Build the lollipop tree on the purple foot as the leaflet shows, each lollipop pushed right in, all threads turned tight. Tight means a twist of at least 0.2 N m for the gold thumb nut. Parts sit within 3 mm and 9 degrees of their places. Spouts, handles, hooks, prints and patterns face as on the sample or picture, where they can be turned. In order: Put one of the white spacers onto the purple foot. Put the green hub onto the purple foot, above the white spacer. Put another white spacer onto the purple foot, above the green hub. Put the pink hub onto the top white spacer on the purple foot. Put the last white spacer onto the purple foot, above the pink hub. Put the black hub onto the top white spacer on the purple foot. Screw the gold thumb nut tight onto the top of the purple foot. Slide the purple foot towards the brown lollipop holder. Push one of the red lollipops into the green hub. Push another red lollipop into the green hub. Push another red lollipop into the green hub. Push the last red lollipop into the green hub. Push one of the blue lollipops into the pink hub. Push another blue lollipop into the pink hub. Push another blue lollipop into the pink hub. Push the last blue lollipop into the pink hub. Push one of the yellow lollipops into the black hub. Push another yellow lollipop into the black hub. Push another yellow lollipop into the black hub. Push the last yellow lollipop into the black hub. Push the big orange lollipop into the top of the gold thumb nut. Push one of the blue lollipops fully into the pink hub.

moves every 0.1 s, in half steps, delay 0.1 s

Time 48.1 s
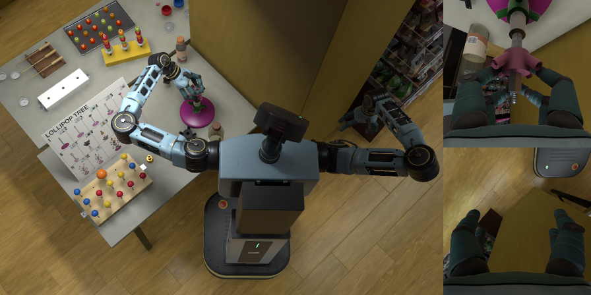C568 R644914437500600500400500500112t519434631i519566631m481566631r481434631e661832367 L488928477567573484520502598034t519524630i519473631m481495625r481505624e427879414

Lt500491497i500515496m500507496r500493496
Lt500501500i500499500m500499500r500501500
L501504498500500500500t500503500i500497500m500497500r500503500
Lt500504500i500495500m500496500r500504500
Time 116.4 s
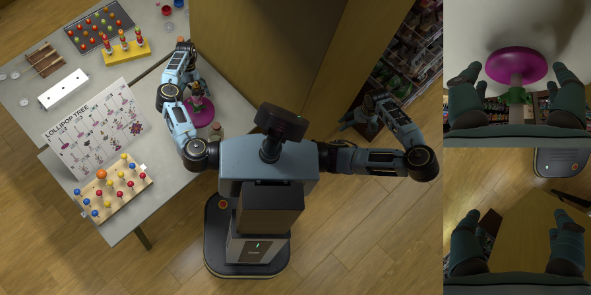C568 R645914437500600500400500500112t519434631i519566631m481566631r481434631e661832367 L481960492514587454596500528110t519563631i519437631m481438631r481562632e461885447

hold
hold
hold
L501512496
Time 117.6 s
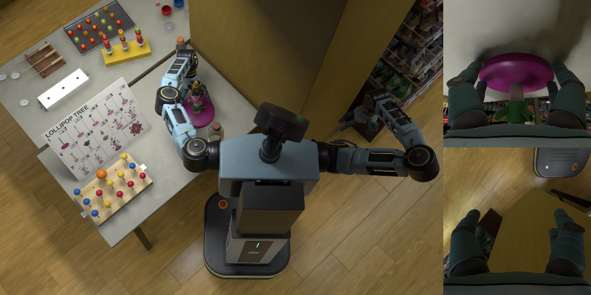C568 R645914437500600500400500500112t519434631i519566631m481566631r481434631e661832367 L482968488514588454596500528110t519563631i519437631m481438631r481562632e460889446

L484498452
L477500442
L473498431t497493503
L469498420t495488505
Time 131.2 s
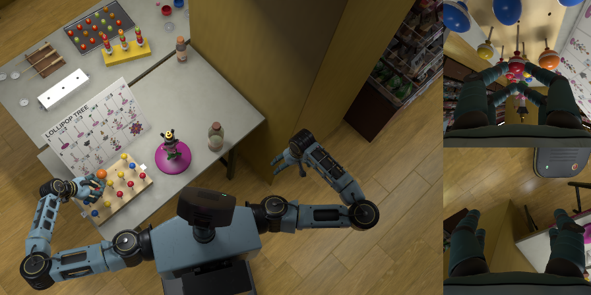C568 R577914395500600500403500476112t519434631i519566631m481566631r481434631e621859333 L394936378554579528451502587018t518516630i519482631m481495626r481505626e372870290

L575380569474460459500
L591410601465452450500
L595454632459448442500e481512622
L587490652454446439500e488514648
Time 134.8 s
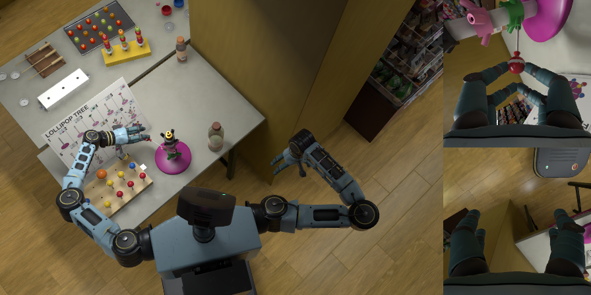C568 R577914395500600500403500476112t519434631i519566631m481566631r481434631e621859333 L433941437584542535451586512018t518516630i519482631m481495626r481505626e385889347

L520510490
L522512492
L519512492500500500500
hold
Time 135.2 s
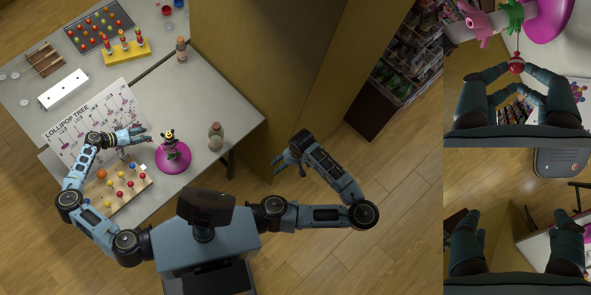C568 R576914395500600500403500476112t519434631i519566631m481566631r481434631e621859332 L434942436583542536451586512018t518516630i519482631m481495626r481505626e385889346

hold
hold
hold
L514506495t501471485i499546466
L518508494
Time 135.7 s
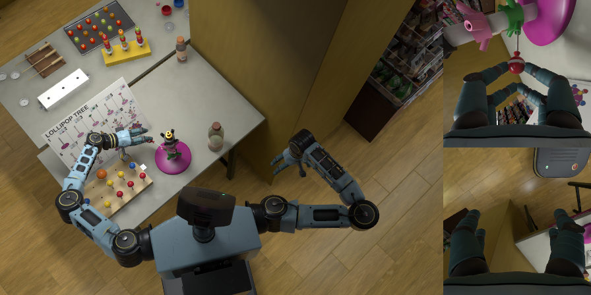C568 R577914395500600500403500476112t519434631i519566631m481566631r481434631e621859332 L435943436583542536451586512018t518516630i519482631m481495626r481505626e385889346

hold
L515508494
hold
hold
L508502496t500485494i499527487m500516490r500484490
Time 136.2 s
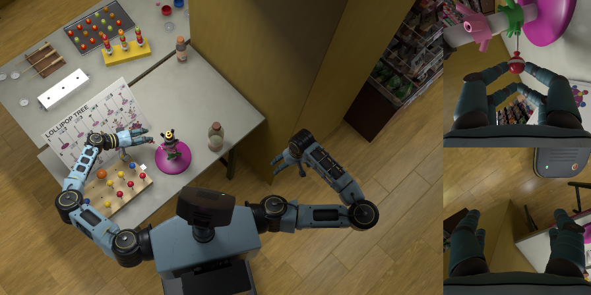C568 R576913395500600500403500476112t519434631i519566631m481566631r481434631e621859332 L435943435583542536451586512018t519516630i519482631m481495626r481505626e385890345

L501498498t499500500i500501500m500499500r500499500
Lt500502500i500498500m500498500r500502500
Lt500504500i500496500m500497500r500504500
L501498498t501509500i500492500m500487502r500513502
L498496499t500511501i500491500m500484504r500516504
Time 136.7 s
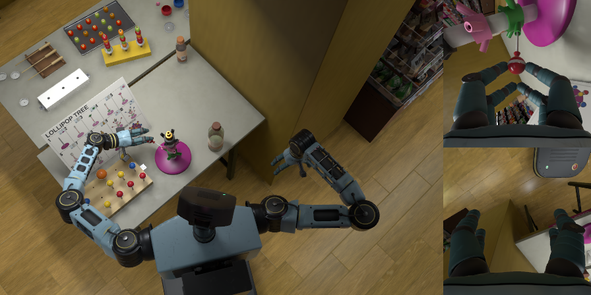C568 R577914395500600500403500476112t519434631i519566631m481566631r481434631e621859332 L436943435583542535451586512024t518519630i519479631m481492627r481508626e385890346

L487490497t500507501i500495500m500485504r500515504
L472482496t500501501i500499500
L453470491505504504500m500495501r500506501
L441460484508508509500t500498500m500497501r500503501
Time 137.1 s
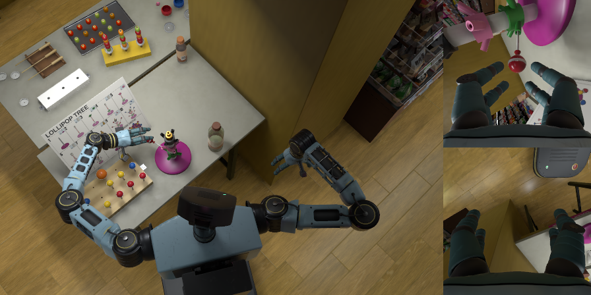C568 R577914395500600500403500476112t519434631i519566631m481566631r481434631e621859332 L434942435583542536451586512040t519529631i519472631m481477631r481523630e384889345

L444456461523522523500i500501500
L460460434537538537500m500498500
L482466412553558549500r500501500
L498474402563572556500
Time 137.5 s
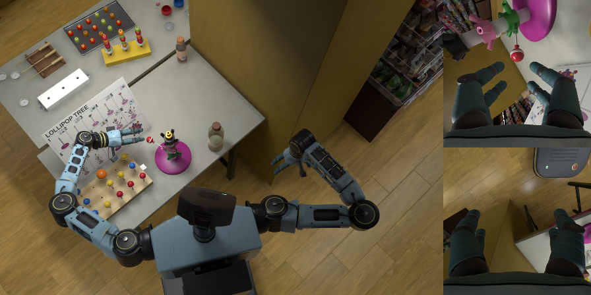C568 R577914395500600500403500476112t519434631i519566631m481566631r481434631e621859332 L426936431582547532445580525038t519527631i519473631m481474631r481526631e380885341

L508482402567584557500
L515488403567592557500
L519496404563598552500e485470470
L524500402561600548500
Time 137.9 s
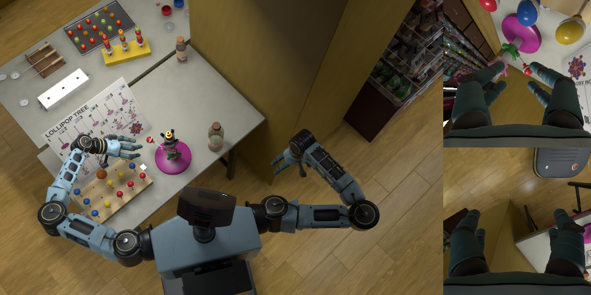C568 R577914395500600500403500476112t519434631i519566631m481566631r481434631e621859333 L426933416576562519445546570038t519527631i519473631m481473631r481527631e375879332

L528510403555598540500
L530518409545590533500
L528526428533570523500
L525530451522550514500
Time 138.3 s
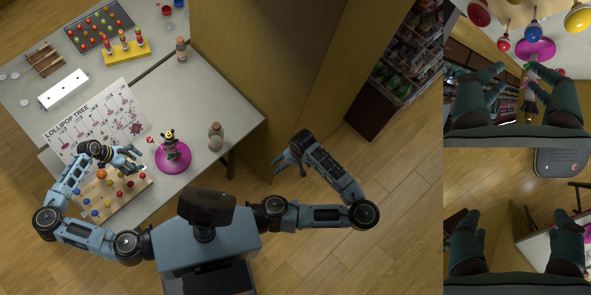C568 R577914395500600500403500476112t519434631i519566631m481566631r481434631e621859333 L430935401565576504482510598038t519527631i519473631m481473631r481527631e373876327

L517524472
L508514486505514504500
hold
hold
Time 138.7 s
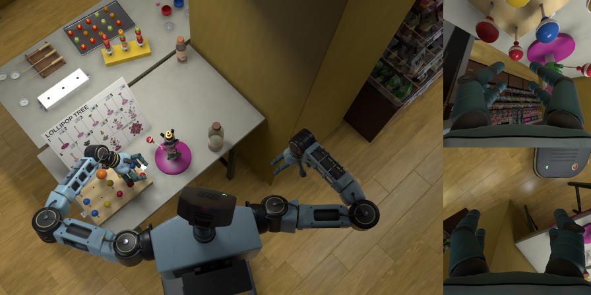C568 R577914395500600500403500476112t519434631i519566631m481566631r481434631e621859333 L433939395561580498503500600038t519527631i519473631m481473631r481527631e373876327

hold
hold
L507514498
L511530499
L515544497
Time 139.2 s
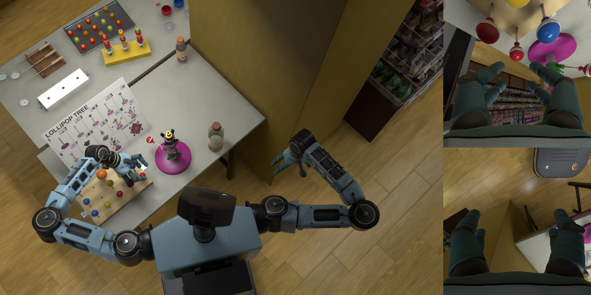C568 R577914395500600500403500476112t519434631i519566631m481566631r481434631e621859333 L433940395560580497504500600038t519527631i519473631m481473631r481527631e373877327

L517548498t500494500i500506500m500506500r500494500
L512536497t500488500i500512500m500512500r500488500
Lt500489500i500512500r500488500
L502508497t500492497i500513496m500513496r500487496
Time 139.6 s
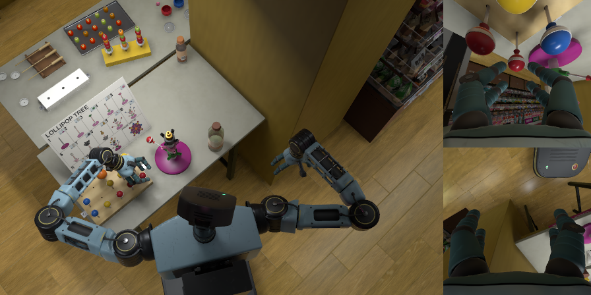C568 R577914395500600500403500476112t519434631i519566631m481566631r481434631e621859333 L435946395560580497504500600027t519521631i519478631m481478631r481522631e374879329

Lt500483492i500528486m500526487r500474487
Lt500473485i500541473m500536475r500464475
L498500499t500471484i500542471m500531477r500469477
L498490499t500471484i500542470
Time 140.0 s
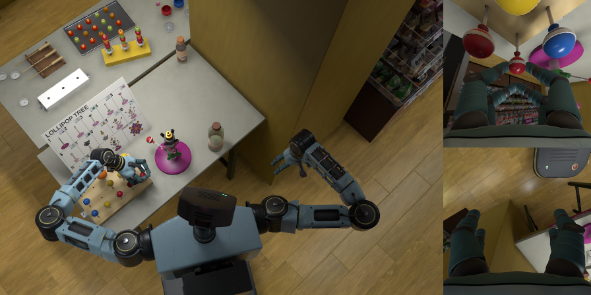C568 R577914395500600500403500476112t519434631i519566631m481566631r481434631e621859333 L436947394560580497504500600019t519517630i519482630m481495626r481505626e374879329

L500474497
L500444497507502498500
L502418494516506492500
L506410482535512484500
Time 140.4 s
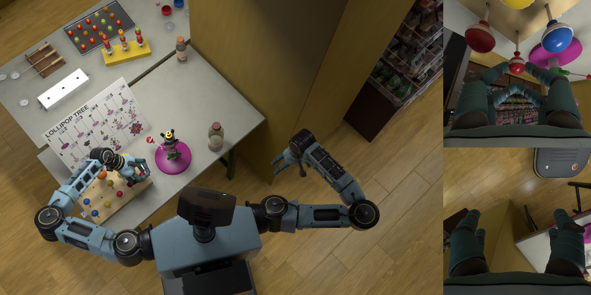C568 R577914395500600500403500476112t519434631i519566631m481566631r481434631e621859333 L435944395560580498504500600018t519517630i519482630m481495625r481505626e373878328

L512416469557520476500
L524440453573524471500
L533468445586526471500
L545500449592524473500
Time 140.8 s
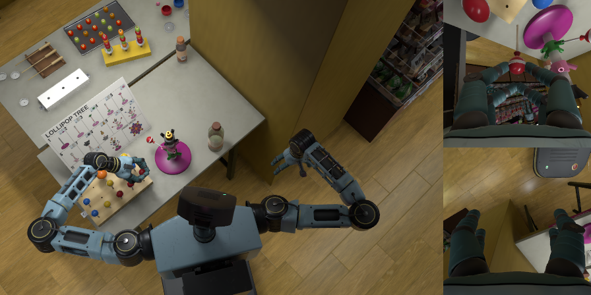C568 R577914395500600500403500476112t519434631i519566631m481566631r481434631e621859333 L438930390570570514512469594018t519517630i519482630m481495625r481505626e370875312

L553526465595520475500
L552544492589512481500
L546554516578506488500
L533550529555502495500
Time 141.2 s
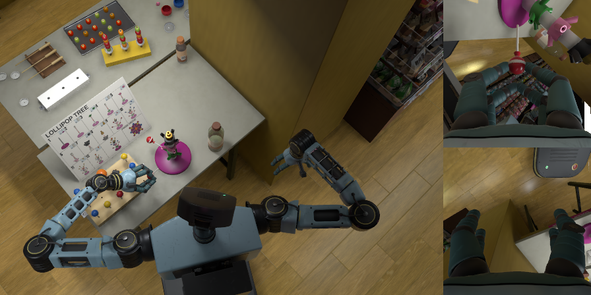C568 R577914395500600500403500476112t519434631i519566631m481566631r481434631e621859333 L445932386580550532515431571018t519517630i519482630m481495625r481505626e370876304

L524540531
L514526521
L507512511506498499500
hold
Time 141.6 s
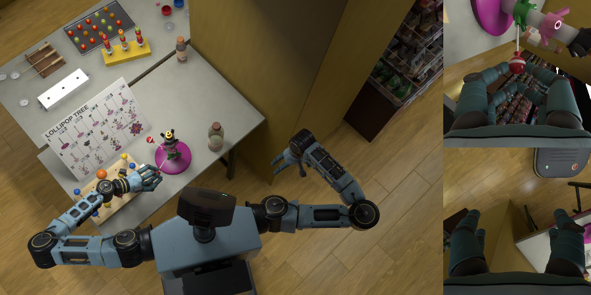C568 R577914395500600500403500476112t519434631i519566631m481566631r481434631e621859333 L450938391582540542514416553018t519517630i519482630m481495625r481505626e371882308

hold
L501500498
hold
hold
L507500498500502500500
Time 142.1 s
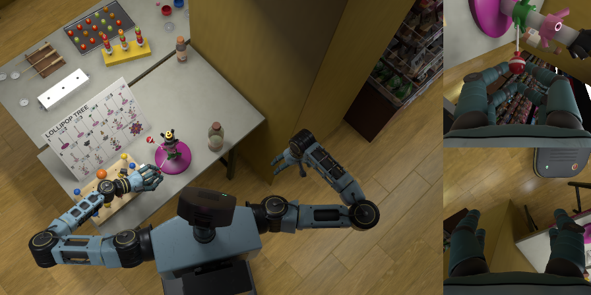C568 R577914395500600500403500476112t519434631i519566631m481566631r481434631e621859333 L450939391582539543513415552018t519517630i519482630m481495625r481505626e371882309

L514500495497502500500e500496513
L516502500
L512504507
L510508513t500472485i500543469
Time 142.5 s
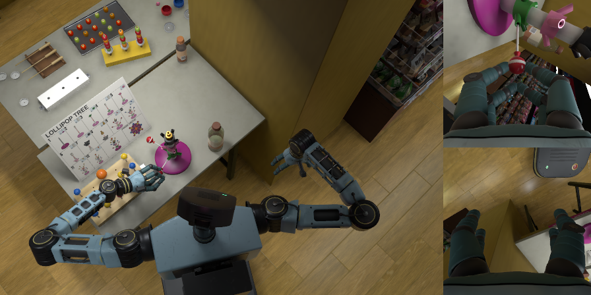C568 R577914395500600500403500476112t519434631i519566631m481566631r481434631e621859333 L452939391582539542513416553018t519517630i519482630m481495625r481505626e371882310

L509512517
L510514520
L509516525502498501500
L511518529
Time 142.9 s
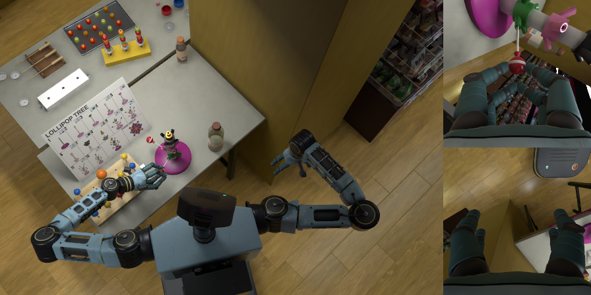C568 R577913395500600500403500476112t519434631i519566631m481566631r481434631e621859333 L453941393582539542514416553018t518517630i519482630m481495625r481505626e371884313

L512520530
L510516526
hold
hold
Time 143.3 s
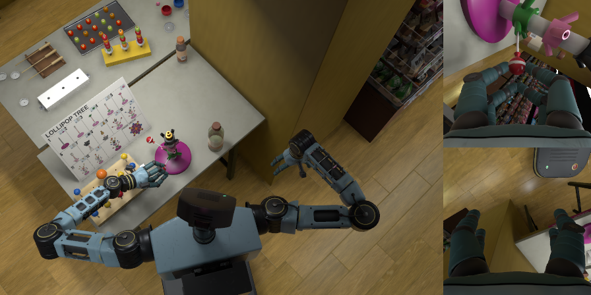C568 R577913395500600500403500476112t519434631i519566631m481566631r481434631e621859333 L454942396582539542513416552018t518517629i519482630m481495625r481505626e372886317

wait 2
L502502507t500478489i500535480m500522485r500478485
L500500500t500492497i500513495m500508496r500492496
L500498500t500501500i500499500m500499500r500501500
Lt500503500i500497500m500497500r500503500
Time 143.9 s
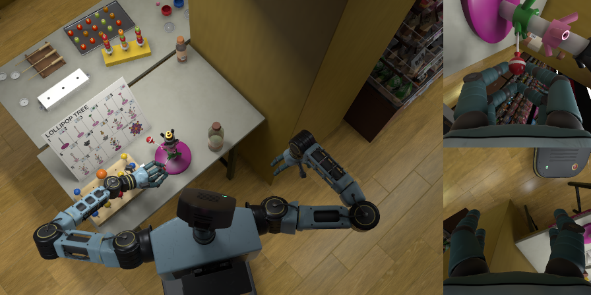C568 R577913395500600500403500476112t519434631i519566631m481566631r481434631e621859333 L454942396581540543513416553019t518517629i519482630m481495626r481505626e372886317

Lt500505500i500496500m500496500r500504500
L500498497t501510501i500492500m500486503r500514503
L493494489t501509501i500491500m500484504r500516504
L484486478500500500500t500503501i500496500m500486504r500514504
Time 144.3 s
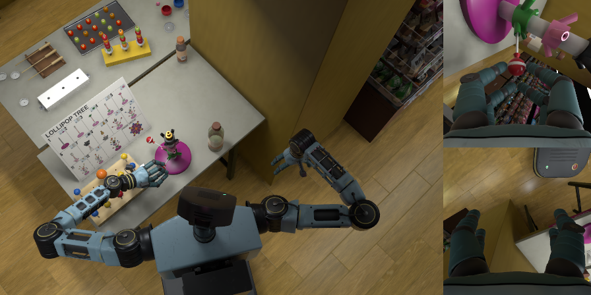C568 R577914395500600500403500476112t519434631i519566631m481566631r481434631e621859333 L455942397581540542514416553031t518523630i519476631m481489627r481511627e372885316

L467472461494500501500i500500501m500491502r500509502
L447462448487500500500i500502500m500495501r500505501
L420456440465498503500m500497501
L400458440441496507500
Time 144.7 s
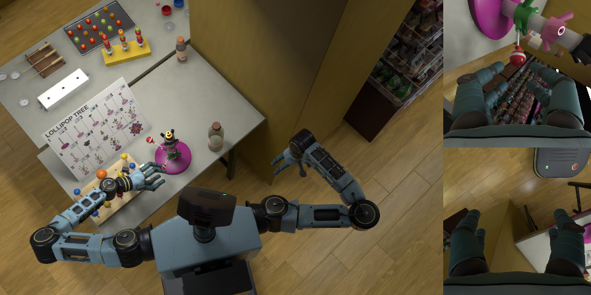C568 R577914395500600500403500476112t519434631i519566631m481566631r481434631e621859333 L450939392581541542514417555038t518526631i519473631m481475630r481525630e371882310

L388466445421490514500
L385476453408486520500
L382486459405480525500
L383494464407476529500r500501500
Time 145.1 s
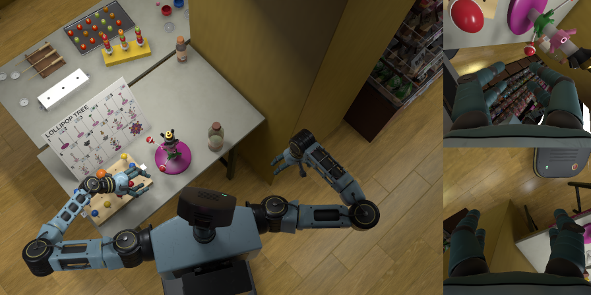C568 R577914395500600500403500476112t519434631i519566631m481566631r481434631e621859333 L435934383578557527515441580037t518526631i519473631m481474631r481526631e370874301

L387506465415474530500
L399518470429476529500
L427528476449482523500
L457530484466490517500
